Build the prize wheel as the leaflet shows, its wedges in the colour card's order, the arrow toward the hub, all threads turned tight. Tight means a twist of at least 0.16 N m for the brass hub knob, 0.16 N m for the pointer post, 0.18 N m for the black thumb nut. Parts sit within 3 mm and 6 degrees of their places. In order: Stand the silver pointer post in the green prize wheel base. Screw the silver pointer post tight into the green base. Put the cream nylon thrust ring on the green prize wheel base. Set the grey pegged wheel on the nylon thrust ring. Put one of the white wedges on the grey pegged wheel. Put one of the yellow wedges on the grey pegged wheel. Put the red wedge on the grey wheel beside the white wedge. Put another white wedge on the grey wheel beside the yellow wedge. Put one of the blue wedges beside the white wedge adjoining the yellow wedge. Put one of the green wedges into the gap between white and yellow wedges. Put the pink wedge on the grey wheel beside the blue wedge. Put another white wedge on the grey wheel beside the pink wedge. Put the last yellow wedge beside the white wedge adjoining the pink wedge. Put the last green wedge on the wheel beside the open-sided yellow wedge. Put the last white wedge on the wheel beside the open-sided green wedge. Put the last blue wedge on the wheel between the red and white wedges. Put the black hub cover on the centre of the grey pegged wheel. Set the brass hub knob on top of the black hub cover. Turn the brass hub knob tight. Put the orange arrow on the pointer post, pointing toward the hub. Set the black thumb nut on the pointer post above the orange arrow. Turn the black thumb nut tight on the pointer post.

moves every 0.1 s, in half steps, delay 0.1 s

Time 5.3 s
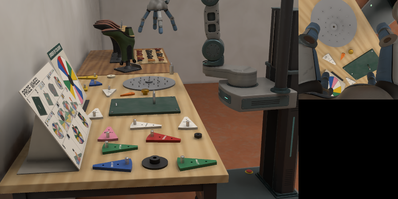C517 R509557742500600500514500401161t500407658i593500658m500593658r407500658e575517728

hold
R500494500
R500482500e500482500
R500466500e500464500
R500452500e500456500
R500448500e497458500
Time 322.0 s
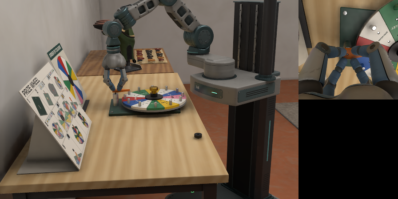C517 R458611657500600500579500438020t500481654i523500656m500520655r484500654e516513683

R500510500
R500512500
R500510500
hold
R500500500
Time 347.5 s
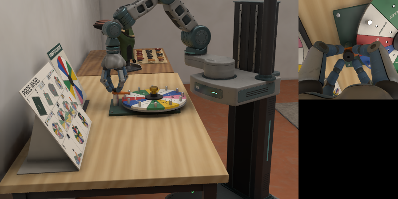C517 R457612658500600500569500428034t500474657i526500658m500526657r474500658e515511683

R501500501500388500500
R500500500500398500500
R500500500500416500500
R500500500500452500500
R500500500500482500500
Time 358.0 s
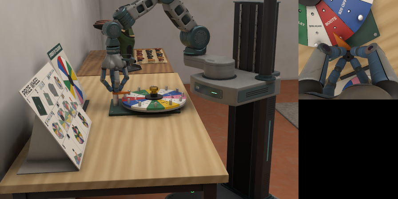C517 R457612657501600500402501481021t500481657i520500657m500521657r480500657e514510682

R499498501500614500500
R499498501500614500500
R499498501501614501500
R500498503501614501500
R500498503499614501500e500500503
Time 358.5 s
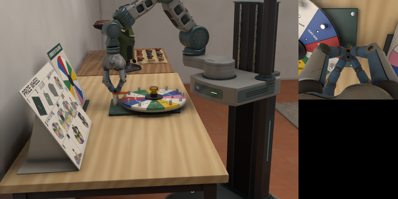C517 R457612657500600501434500575021t500481657i520500657m500521657r479500657e514510681

R500498503499614501500
R500498503500614500500
R500498503500616500500
R501498501500612500500e500500500
R501498501500600500500
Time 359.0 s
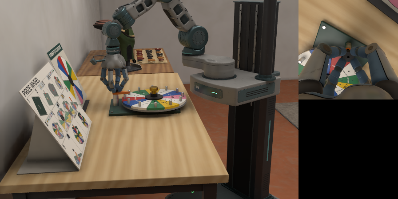C517 R457612657500600500533500595021t500481657i520500657m500521657r479500657e514509681

R501498501500582500500
R501498501500548500500
R501498501500518500500
hold
hold
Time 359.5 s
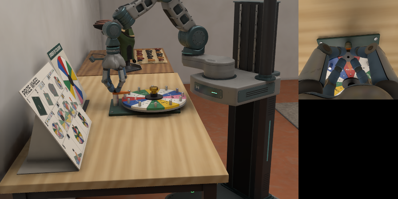C517 R457612658500600500574500568021t500481657i520500657m500521657r479500657e514509681

R501498501500496500500t500509496i487500494m500486494r514500494
R501498501500490500500t500503499i495500498m500495498r505500498
R501498501500472500500t500499500i501500500m500501500r499500500
R501500501501450499500t500497500i503500500m500503500r497500500
R500500500501422499500t500495500i505500500m500505500r495500500
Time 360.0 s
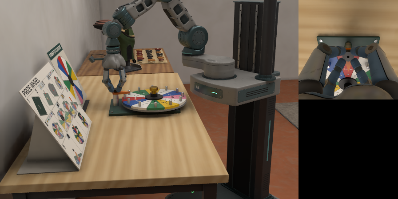C517 R457612658500600500563500577025t500479658i521500657m500522658r478500658e514509681

R500500500500400500500t500495499i506500500m500505500r495500499e503506503
R501500499500390500500t500496499i504500500m500503500
R501498501500388500500t500498500r499500500
R500500497500388500500
R500500500500388500500
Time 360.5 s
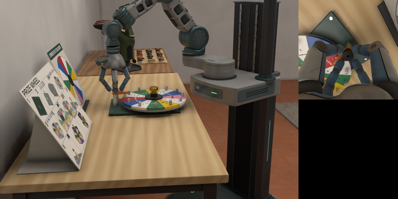C517 R457612658500600500476500597035t500473657i526500657m500526657r473500657e514509682

R500500500500388500500t500501500e504506504
R500500500500388500500
R500500500500388500500
R500500500500388500500
R500500500500390500500
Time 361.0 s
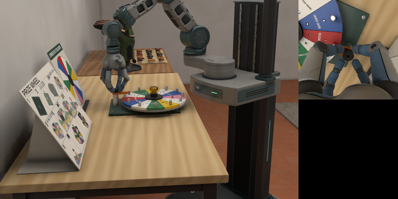C517 R457612658500600500404500529034t500474657i526500657m500526657r473500658e515510682

R500500500500390500500e503504503
R500500500501388499500
R500500500501388499500
R499500499500388500500
R500500500500390500500
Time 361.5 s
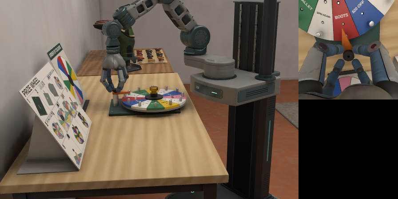C517 R457612658500600500425500433034t500474657i526500657m500526657r473500658e514511682

R500500500500390500500e507506504
R500500500500388500500
R500500500500388500500
R500498500500388500500
R501500499500388500500
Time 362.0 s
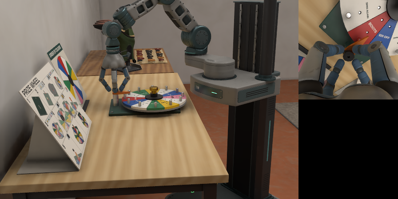C517 R457612658500600500518500402034t500474657i526500657m500526657r473500658e515511683

R500500500500390500500
R500500500500390500500e501506501
R500500500501390501500
R501500501501402501500
R500500500500420500500
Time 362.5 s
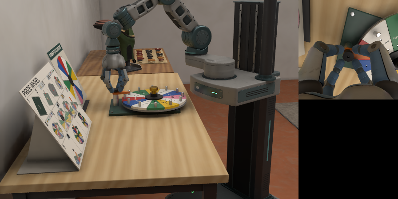C517 R457612658500600500593500463034t500474657i526500657m500526657r473500658e515512683

R499500499500452500500
hold
hold
hold
hold
R501500501500504500500t500505500i496500500m500495500r506500500
